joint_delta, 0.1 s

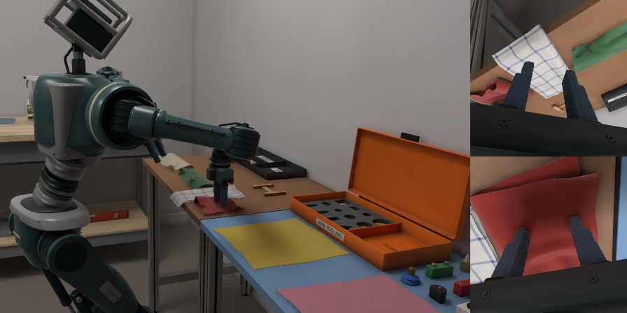R joints 76 45 -93 108 77 -81 -98, 424 -175 26, 0 1 -100, -31 -95 -1, 49. L joints 102 35 -104 140 65 -78 46, 345 72 142, 41 -13 -90, 83 47 30, 36. Torso joints 367. Base. Camera -537 -1320 526, 65 73 -23, 75 -66 3

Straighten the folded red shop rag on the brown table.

R496499498497496504500500 B500500500
